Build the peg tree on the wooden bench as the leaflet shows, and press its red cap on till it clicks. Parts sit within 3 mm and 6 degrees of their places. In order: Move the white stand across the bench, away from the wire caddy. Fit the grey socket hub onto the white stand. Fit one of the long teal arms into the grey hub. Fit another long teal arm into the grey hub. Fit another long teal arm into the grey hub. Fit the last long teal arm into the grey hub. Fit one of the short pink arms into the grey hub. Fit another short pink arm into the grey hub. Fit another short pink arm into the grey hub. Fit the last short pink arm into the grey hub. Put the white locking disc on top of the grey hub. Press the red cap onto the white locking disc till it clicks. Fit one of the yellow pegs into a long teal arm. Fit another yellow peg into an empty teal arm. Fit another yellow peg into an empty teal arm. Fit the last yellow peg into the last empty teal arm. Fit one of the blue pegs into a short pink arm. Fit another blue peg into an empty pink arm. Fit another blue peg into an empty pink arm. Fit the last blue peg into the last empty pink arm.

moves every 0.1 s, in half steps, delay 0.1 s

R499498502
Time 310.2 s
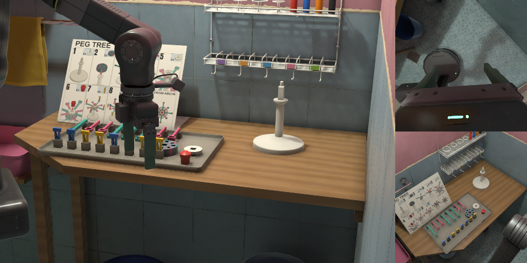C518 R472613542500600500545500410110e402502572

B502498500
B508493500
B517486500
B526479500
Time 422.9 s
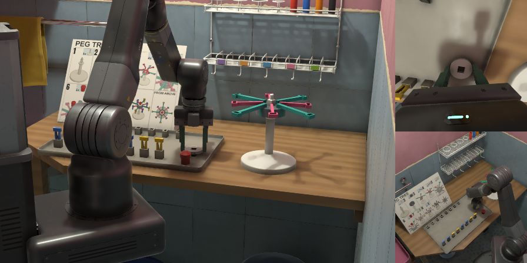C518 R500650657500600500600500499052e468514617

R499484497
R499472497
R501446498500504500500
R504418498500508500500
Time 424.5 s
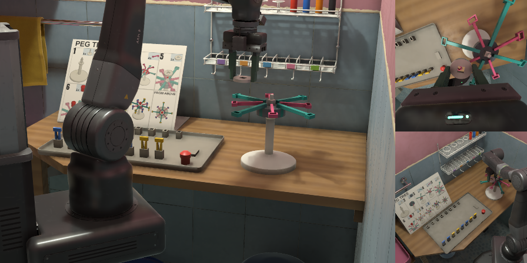C518 R537594645499600500587501450052e471502589

R568518475
R545524483
R521524492
R505520496
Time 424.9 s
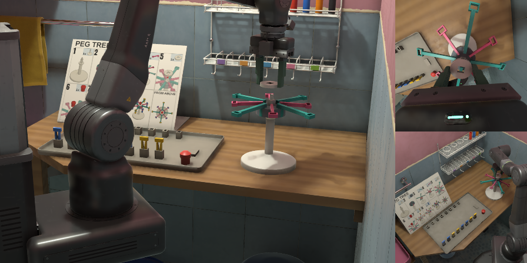C518 R553598640500600500584500445052e481506592

R498512499
R498508499
hold
hold
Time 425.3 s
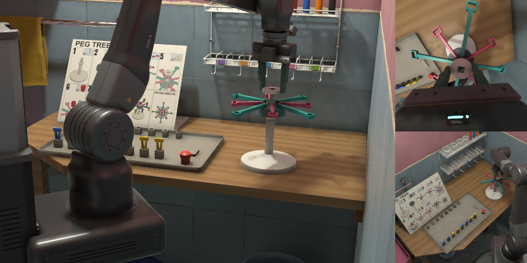C518 R553600640500600500584500445052e482506593

hold
hold
hold
R497498498
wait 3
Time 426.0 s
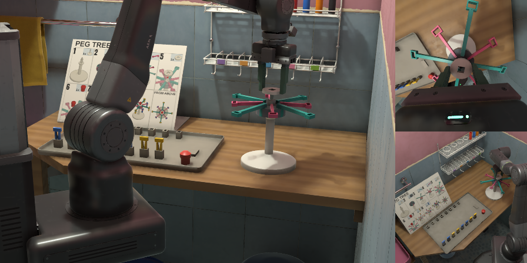C518 R553600640500600500584500445052e482506593

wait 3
R498508499
R498518499502502501500
R498524499
R498522499
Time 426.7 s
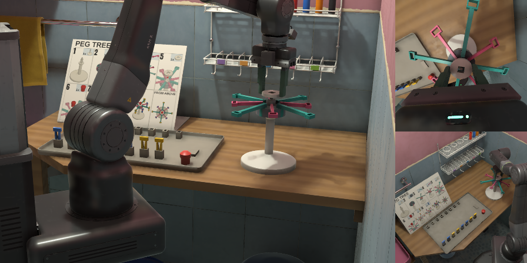C518 R553604640500600501583501444052e483507594

R498518499
R497512498
R499508497
hold
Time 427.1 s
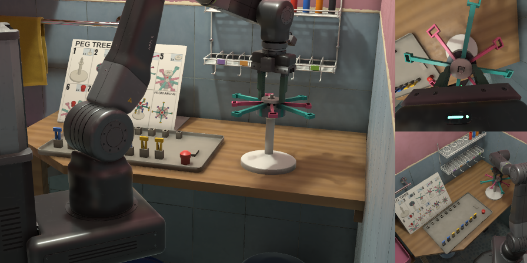C518 R553607640500600501583501444052e483507594

hold
hold
R498498499501500498516
hold
hold
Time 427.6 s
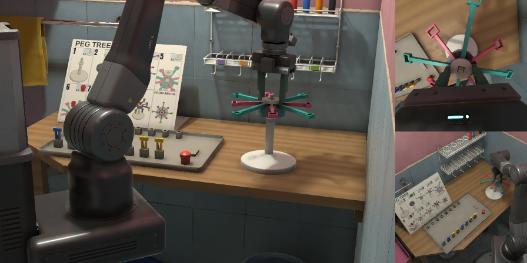C518 R553607640500600501583500445056e483507594

hold
R499492497
R498478496
R488462497
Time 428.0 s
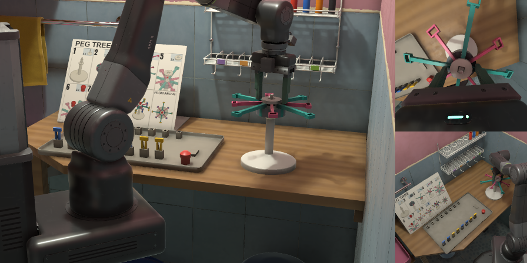C518 R553607640500600501583500445068e483507594

R469448498
R439450497500498500493
R405468495
R384494496499498502487
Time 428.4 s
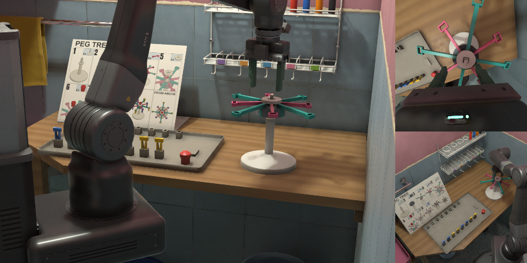C518 R544596640501600501584500445068e472502587

R379518496499498502500
R382538495499496502481
R387552494
R398568495500498500500
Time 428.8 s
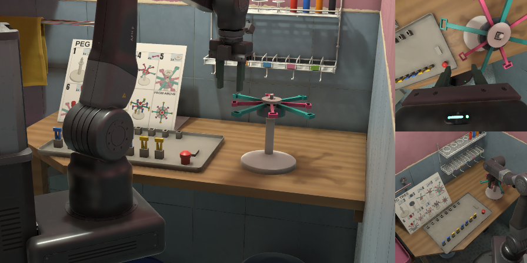C518 R521600639500600501585500447049e462498581

R410582495500498500500
R423594496499496502500
R439602497
R457600498
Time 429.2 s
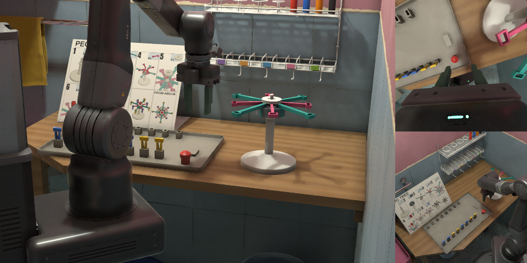C518 R500621638500600500586499449049e459499587

R476588497
R488568497
R496546500
R498524499
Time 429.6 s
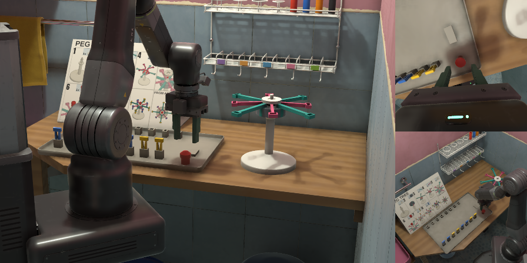C518 R495637638500600499586500449049e462503597

R499508497
hold
hold
hold
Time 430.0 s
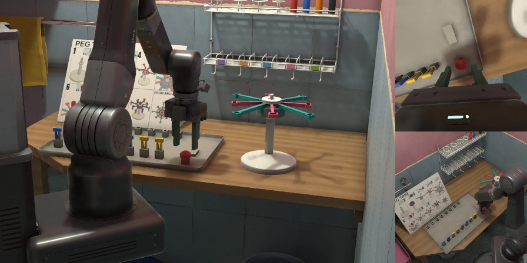C518 R494640638500600500586500449049e463504599

R500500500
R500502500
R500516500
R501530498
R501536498
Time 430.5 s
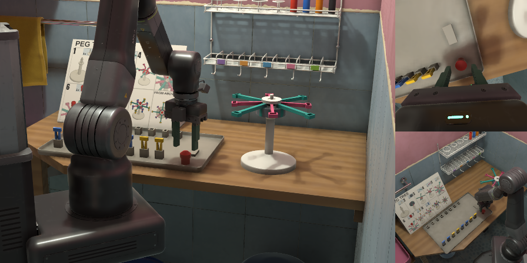C518 R494643638500600500586500449049e464505603

R499532497500498500471
R498518499
hold
R499498497
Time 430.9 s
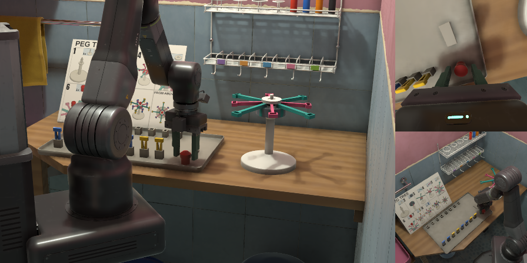C518 R494649638500600500586500450031e465508607

hold
hold
hold
R501496498
R501492498
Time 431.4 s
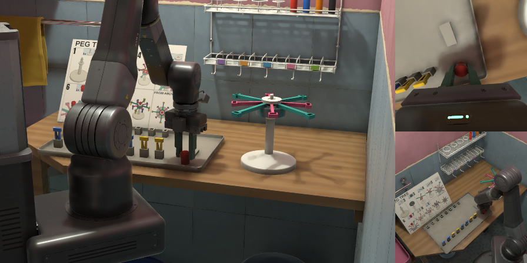C518 R494648638500600500586500450030e465508607

R498482499
R498470499
R503444499
R508418498500502500500
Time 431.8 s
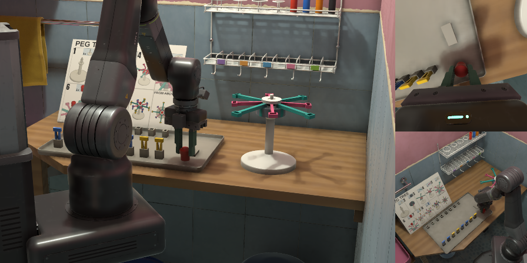C518 R494645638500600500586500450030e464506603

R518398497
R529392498500502500500
R546392502500502500500
R559398502500502500500
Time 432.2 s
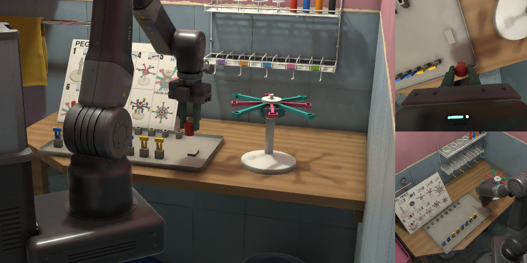C518 R498624638500600500586500449030e459499587

R572408501500502500500
R583416501498504499500
R594428502
R601440502500502500500
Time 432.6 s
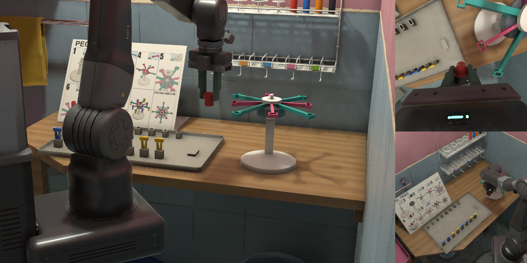C518 R513604639500600500585500447030e459498580

R608452502500502500500
R610464503
R605478504499502497500
R594490502
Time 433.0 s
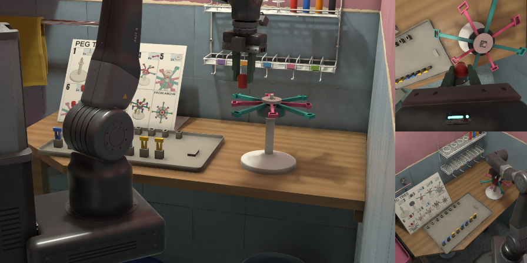C518 R539592640499600500584500446030e472502587

R570504500
R545516499
R522518499
R505516499
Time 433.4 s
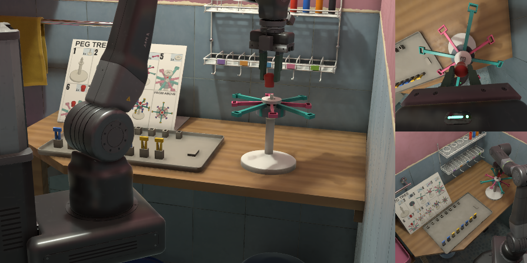C518 R553594640500600500584500445030e480505591

R498514499
R498510499
hold
hold
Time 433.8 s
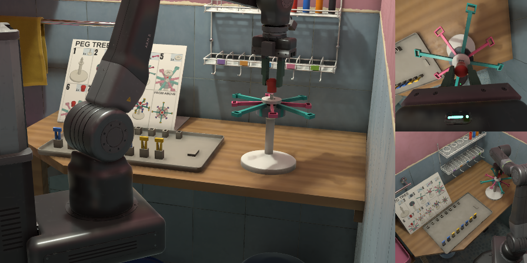C518 R553597640500600500584500445030e481505592

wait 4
R498502499
R498508499
R498512499
R498512499
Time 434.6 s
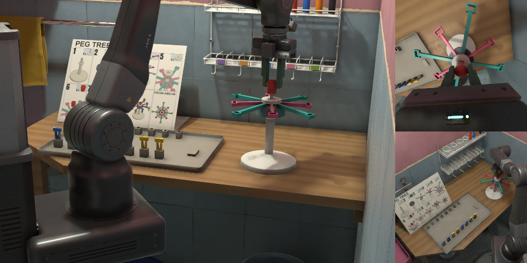C518 R553598640500600500584500445030e481506593

R498512499
R499514497
R499514497
R498512499
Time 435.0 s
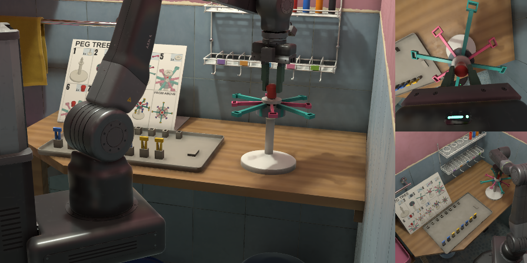C518 R553601640500600500584500445030e482506593

R498514499
R498516499
R498516499
hold
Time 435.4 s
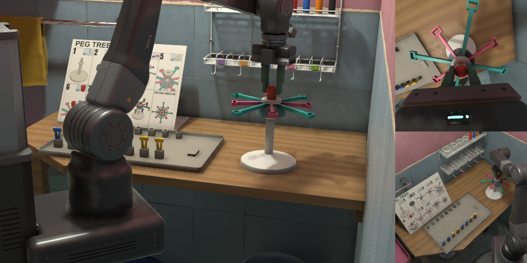C518 R553601640501600500584499445030e482506593

R498510499
R498506499
R498502499
R498500499
hold
hold
R498500499500500500517
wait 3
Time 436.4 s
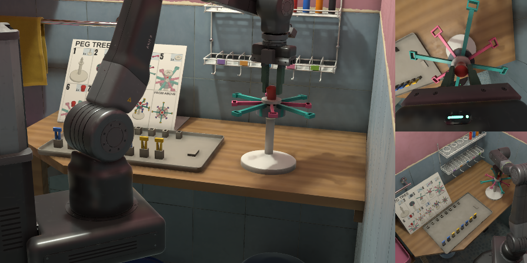C518 R553601640500600500584500445030e482506593

hold
hold
R499490497
R499478497
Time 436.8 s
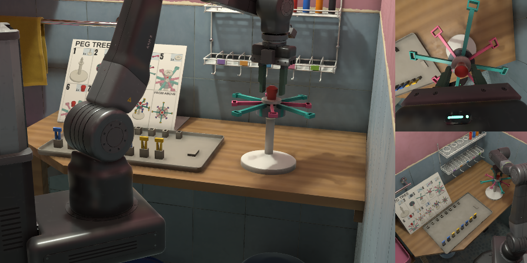C518 R553602640500600500584500445047e482506593

R489462498500504500500
R472446500500510500500
R444450504500518500494
R412470508500530500500
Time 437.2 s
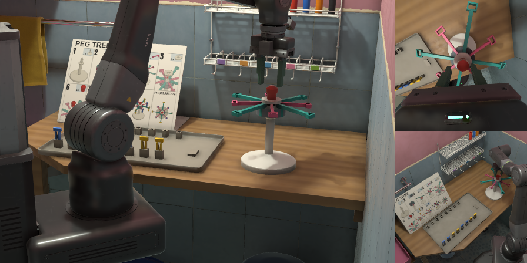C518 R551594640500600500582500442047e478504591

R387496510500540500488
R379514507500548500500
R381530508500552500482
R383540509501556503500
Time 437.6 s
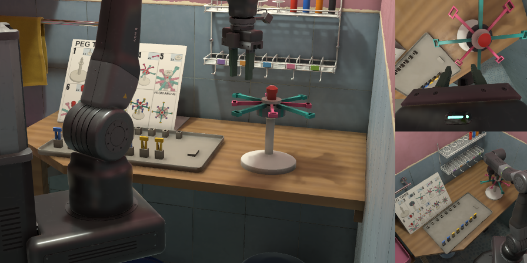C518 R529592642501600499562499422047e465499584

R387548510501558503476
R390554509502560501500
R393562508502558501500
R397568509501556503500
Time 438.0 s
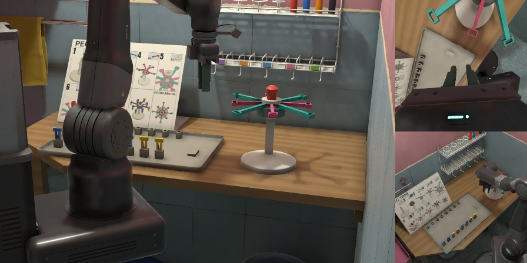C518 R501604645500600500518500402023e455497580

R404576508501552503500
R414584507499546502500
R430584505500534500500
R451578504502522501500
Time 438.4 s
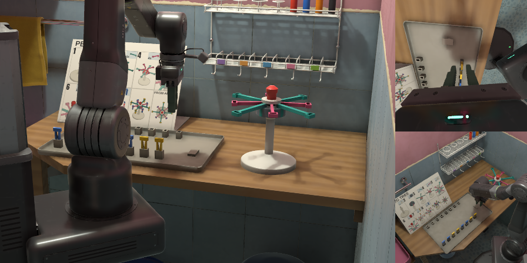C518 R481621647500600499482499402023e453499588

R471564502502514501500
R487546502
R496526500
hold
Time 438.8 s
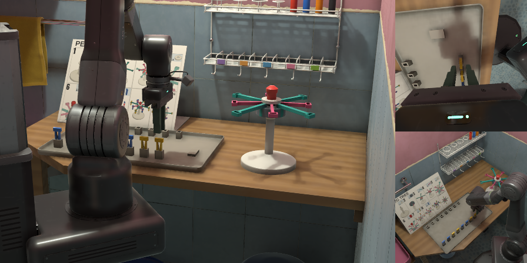C518 R475634647500600499474499404023e452502596

hold
hold
R501500498
R501502498
R501512498
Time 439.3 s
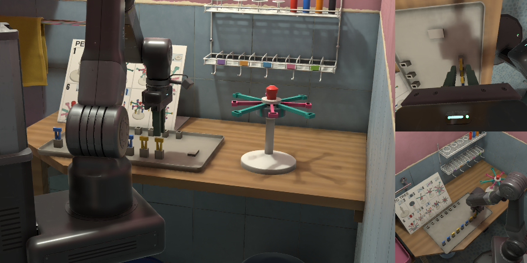C518 R475634647500600499474499404023e453502597

R501522498
R500524500
R499522497502500501477
R499512497
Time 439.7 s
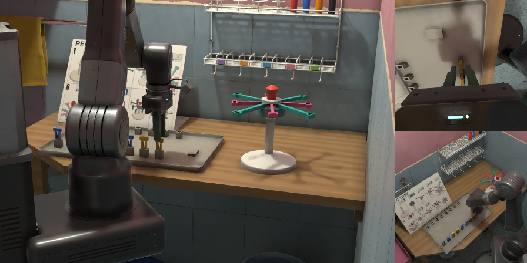C518 R475638647500600499474499404023e453503600

hold
hold
hold
hold
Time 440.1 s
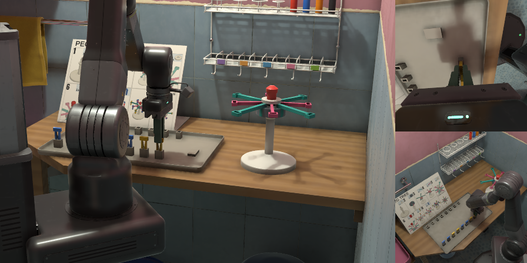C518 R475640647499600500474500404007e453504602

hold
R501496498
R501490498
R501468498
R502442497500502500500
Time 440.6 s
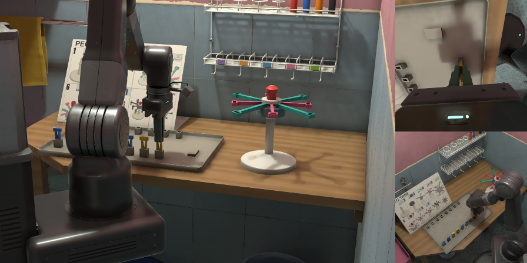C518 R475639647499600500474500403007e453503601

R509422493500506500500
R519412488501510498500
R539408477501518498500
R559406463501526498500
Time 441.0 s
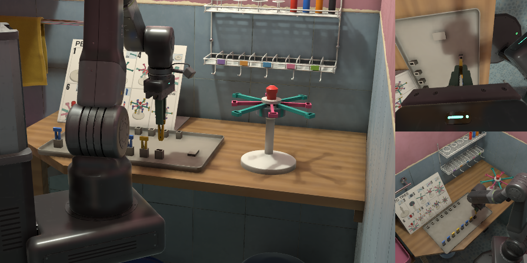C518 R478621646500600501468501405007e452497582

R573414455501530498500
R582424451501534498500
R589434448501534498500
R594440447501534498500
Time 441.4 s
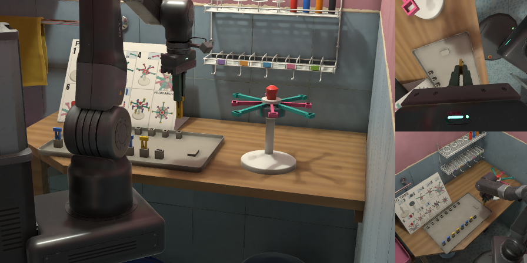C518 R495603636501600502447502415007e451495568

R596448443501534498500
R596456443499530497500
R592468447499522497500
R581480453499516497500
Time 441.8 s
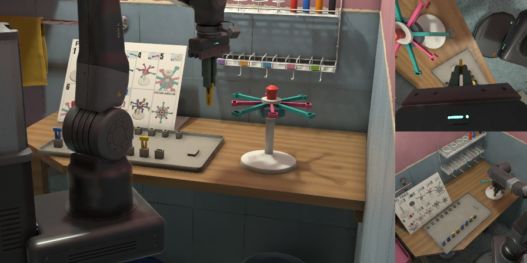C518 R515592624502600503429504430007e452495566

R563494465
R542508476
R522518487
R506518494500502500500
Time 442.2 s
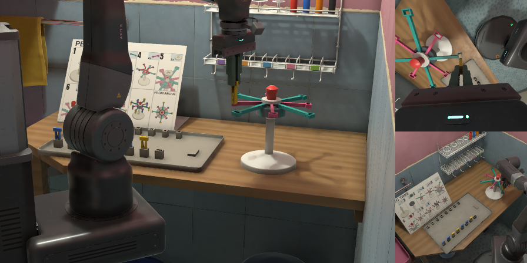C518 R527591618503600503426504433007e455496567

R500514500
R500510500
hold
hold
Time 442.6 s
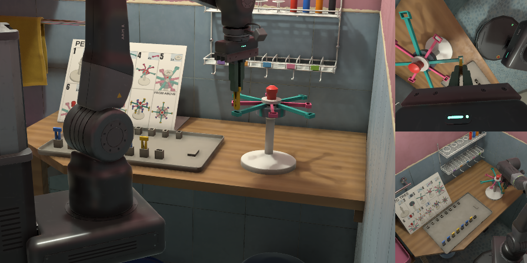C518 R527594617503600503425504434007e457496569

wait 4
R497502501
R497504501
R500506500
R500508500502500501500
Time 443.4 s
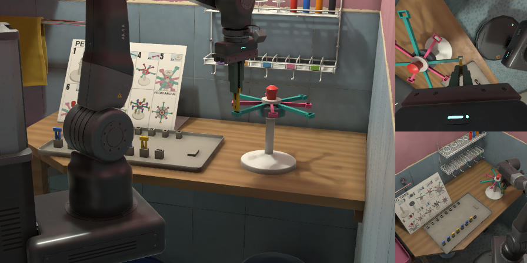C518 R527595618503600503425504434007e457496569

R500510500
R500512500
R498512499
R498510499
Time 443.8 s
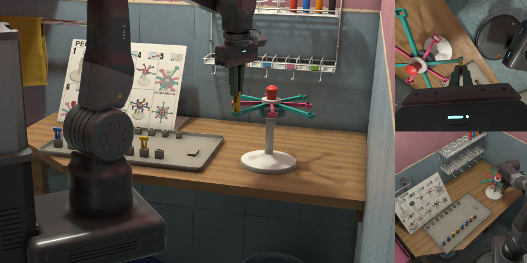C518 R527598618502600504425504434007e458496570

R501510498
R501510498
R500510500
R500510500
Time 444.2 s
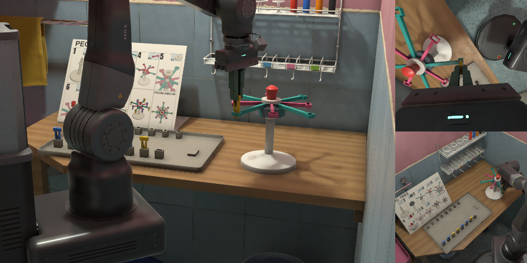C518 R528600618503600504425504434007e459496571

R500510500
R498512499
R498512499
R500510500
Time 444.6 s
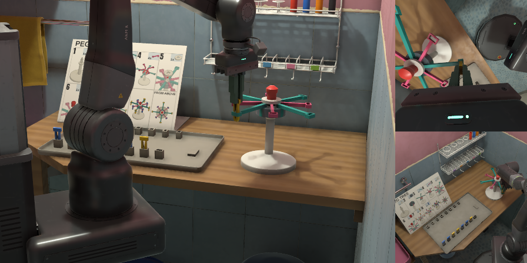C518 R527603618503600504425504434007e460497572

R500510500
R501510498
R501510498
R500510500
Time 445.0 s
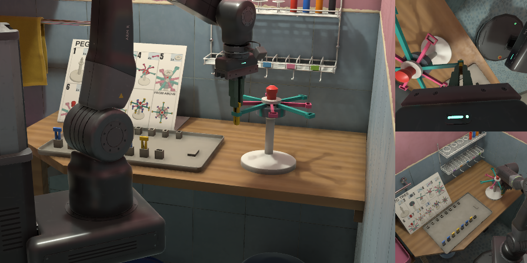C518 R528605618503600504425504434007e461497573

R498510499
R498510499
R500512500
hold
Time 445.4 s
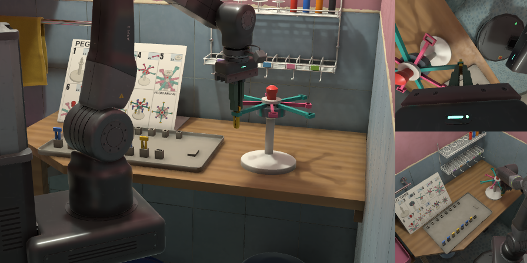C518 R528608618503600504425504434007e462497574

hold
hold
R498500499500500500517
hold
hold
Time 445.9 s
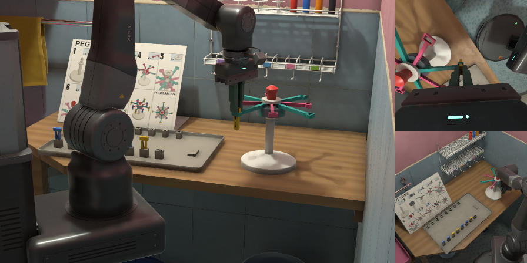C518 R528608618503600504425504434010e462497574

hold
hold
hold
R499494497
R499482497
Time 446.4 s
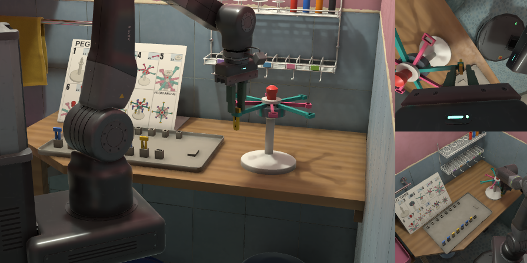C518 R528608618503600504425504434024e462497574

R492470502500498500500
R475462511500496500500
R451466524500492500500
R420484541499484502500
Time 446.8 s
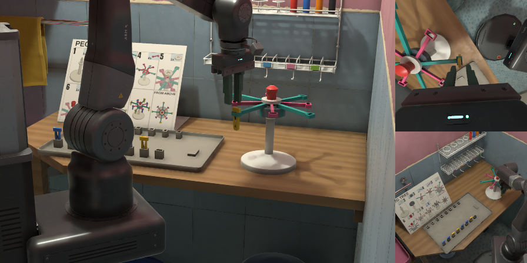C518 R522601621503600504427504432024e457496570

R399502552497478501500
R393518555497474501500
R393530555499470502500
R394538553500468504500
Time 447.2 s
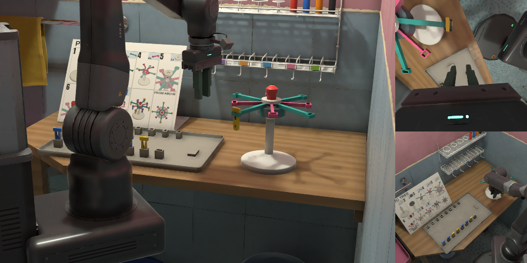C518 R500604632502600502442503419024e452496569

R397546553498468503500
R400552550499468502500
R404560548499470502500
R411568545499474502500
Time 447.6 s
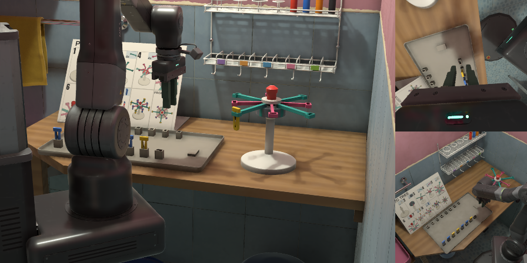C518 R478615643501600500462501407024e451497578

R422574537501478503500
R443574529501486503500
R464564518501492503500
R482548508
